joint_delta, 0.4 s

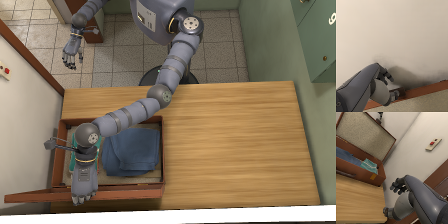R joints -8 40 -4 132 40 -49 6, 464 -200 213, 36 23 -90, 82 39 42, 50, tips 15 14 124, 21 79 125, 4 79 125, -13 80 121, -28 82 109. L joints 90 25 -42 42 15 -73 63, 810 411 518, 47 1 -88, -53 -80 -29, 16, tips 15 -25 124, 16 -68 125, 6 -44 74, -10 -40 66, -21 -39 60. Torso joints 798. Base. Camera 619 666 1402, -24 -26 -94, -71 71 -2

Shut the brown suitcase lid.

R500500500500500500500501t500500500i500500500m500500500l500500500 L490502501497498512504499t500500500i500500500r500500500l500500500 B500500500
